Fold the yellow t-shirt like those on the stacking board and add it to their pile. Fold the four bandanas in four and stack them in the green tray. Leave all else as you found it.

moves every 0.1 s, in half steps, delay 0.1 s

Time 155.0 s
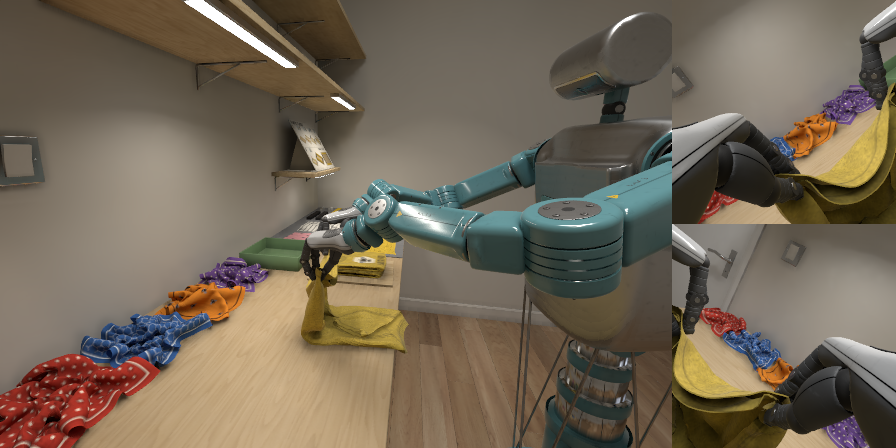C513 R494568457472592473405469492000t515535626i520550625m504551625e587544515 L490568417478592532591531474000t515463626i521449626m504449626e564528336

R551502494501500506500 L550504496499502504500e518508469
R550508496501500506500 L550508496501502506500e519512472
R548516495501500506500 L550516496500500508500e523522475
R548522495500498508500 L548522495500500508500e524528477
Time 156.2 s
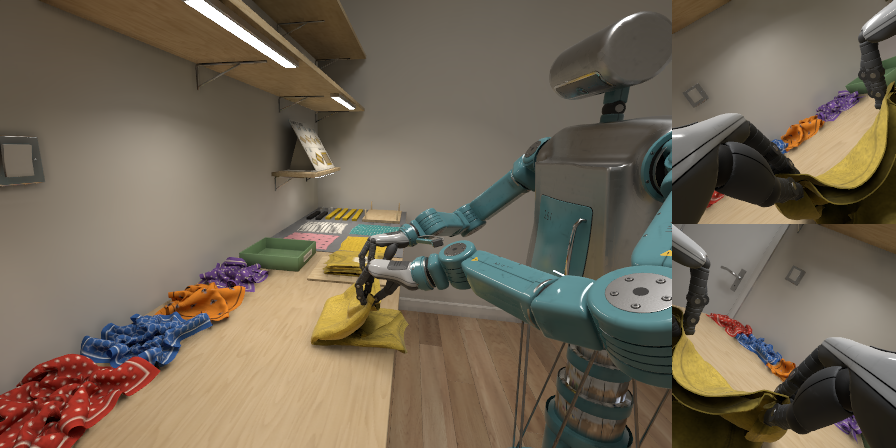C513 R522582454455586475413452492000t515535626i520550625m504552625e611560524 L518582414462586534584547475000t515463626i521449626m504449626e580544323

R531544497502500511500 L531542497502500511500
R530544497502500511500 L530544497502500511500e527530498
R528546496500500510500 L528546496500500510500
R525546498500500510500 L525546498500500510500
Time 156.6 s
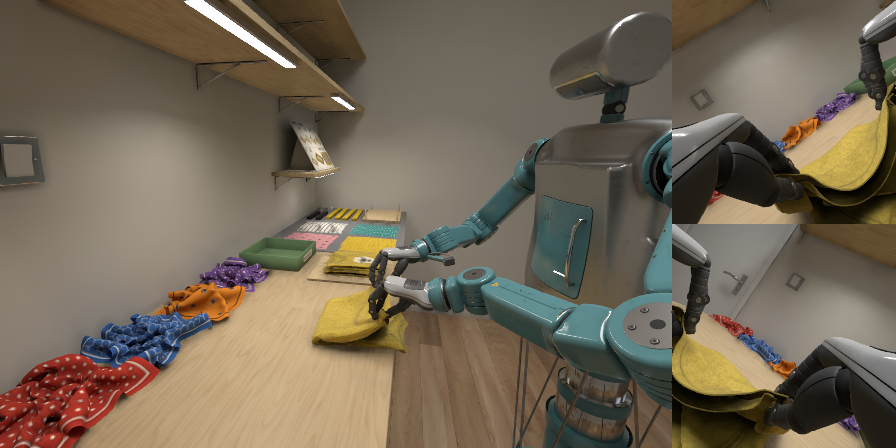C513 R528591453449583476416446491000t515535626i520550625m504552625e620566522 L524591414455582534580554475000t515463626i521449626m504449626e586552322

R521542499502500509500e538520486 L523542499500500508500
R517536498503500507500e530514487 L519536498501500506500
R511528498501500506500e524512487 L511528498501500504500
R509518498 L506518499501500504500
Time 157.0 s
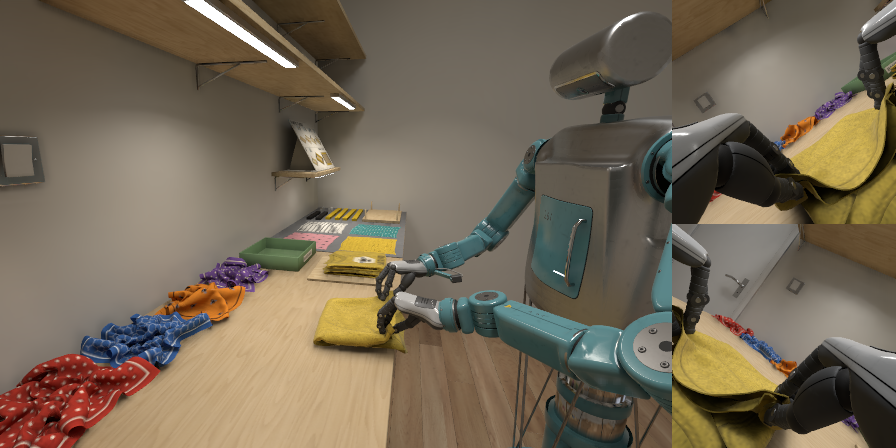C513 R532599453444580476420441491000t515535626i520550625m504552626e629571519 L528599413451580534577559475000t515463626i521449626m504449626e592557322

R504510499 L502510499
hold
L500500500
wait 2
R500508500 L500510500
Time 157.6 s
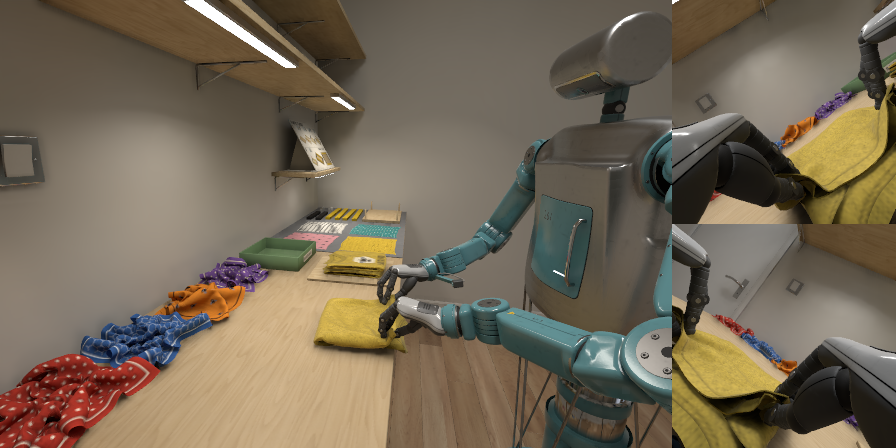C513 R533601453443579476420440491000t515535626i520550625m504552626e631572518 L529601413449579535576560475000t515463626i521449626m504449626e593559323

R500518500 L500518500
R500524500 L500524500
R500522500 L500522500
R500514500 L500514500
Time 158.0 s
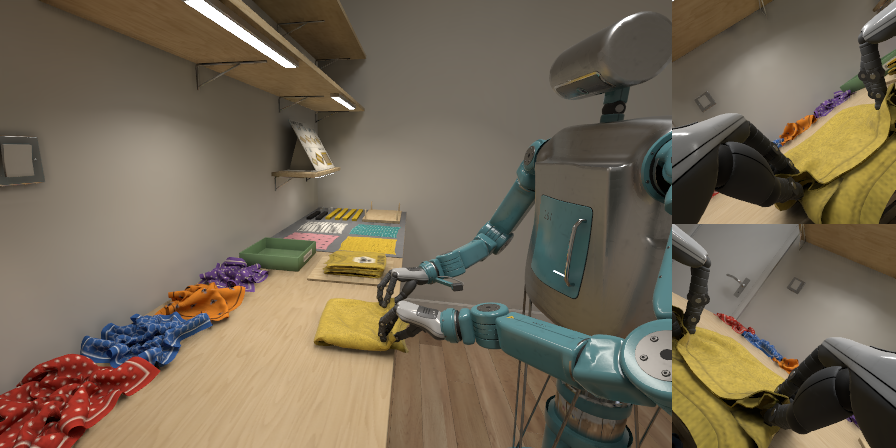C513 R533604453443579476420440491000t515535626i520550625m504552626e632573517 L529604413449579535576560475000t515463626i521449626m504449626e594560324

hold
L500502500
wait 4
L500502500
R500504500
hold
R500502500
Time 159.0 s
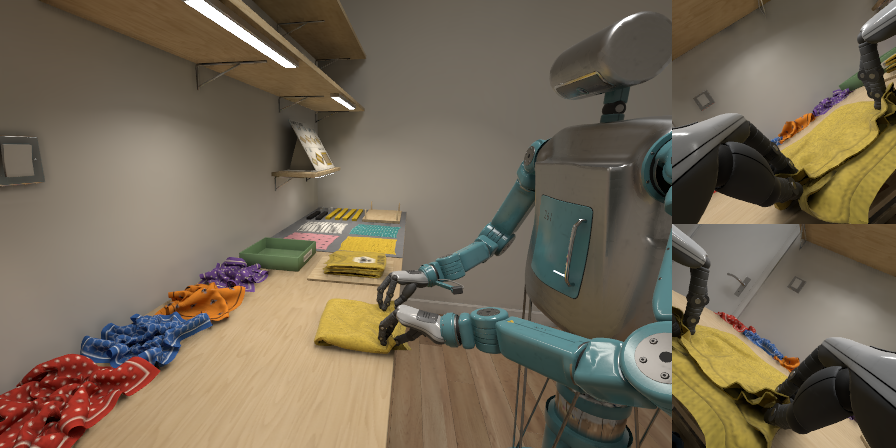C513 R533605453443579476420440491000t515535626i520550625m504552626e633574516 L529606413449579535576560475000t515463626i521449626m504449626e595561324

hold
R502502500 L500502500
R510502500 L504502499
R515502497 L508502500
R517502498 L508502500
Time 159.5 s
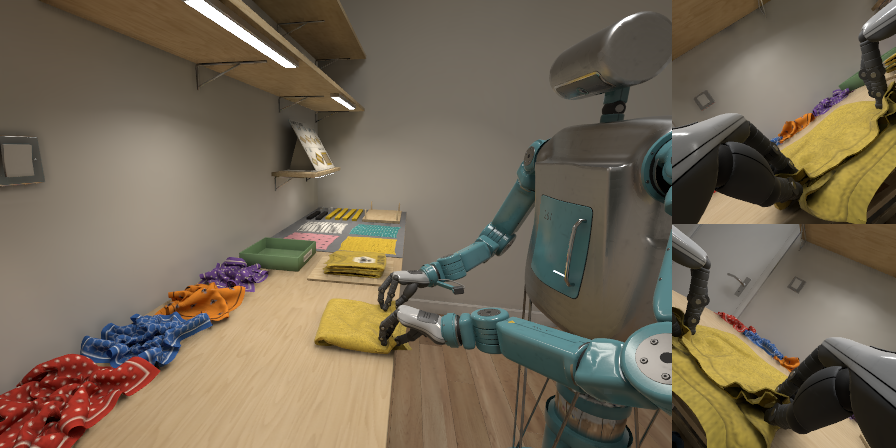C513 R534605453443579476420440491000t515535626i520550625m504552626e633574516 L529606413449579535576560475000t515463626i521448626m504449626e595561324

R517504498 L508502500
R519504498 L509502498
R519502498 L509502498
R517502498 L509502498
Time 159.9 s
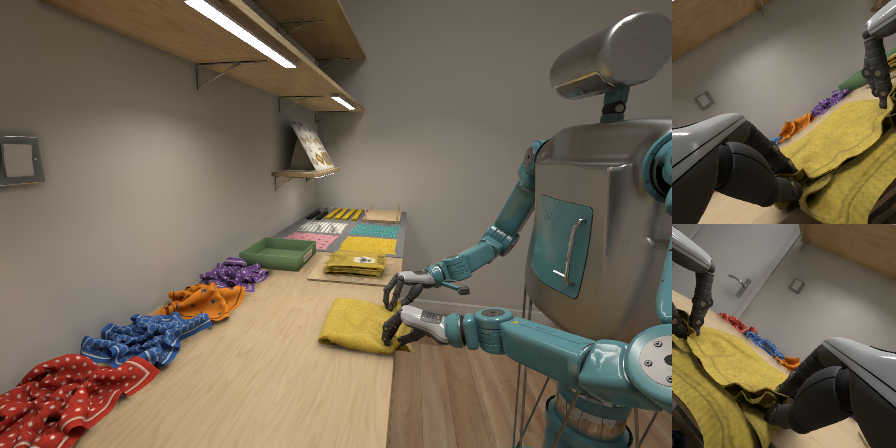C513 R538606452443579476421440491000t515536626i520550625m504552626e636574516 L531606413449579535576560475000t515463626i521448626m504449626e596561324

R513504499 L506502499
hold
hold
hold
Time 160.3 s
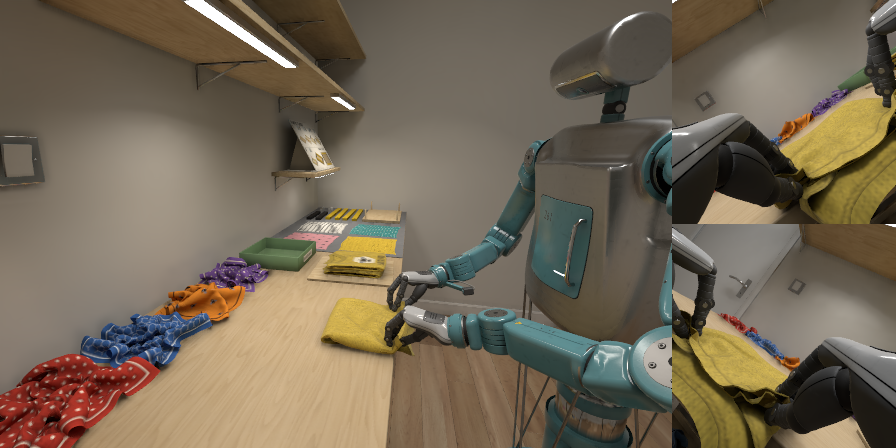C513 R540606452443579476421440491000t515536626i520550625m504552626e638574516 L532606413449579535576560475000t515463626i521448626m504449626e597561323

hold
hold
L500500500
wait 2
R502498500 L500496500
R504494501 L501492502
R506488501 L505486503
R510486502 L511484505
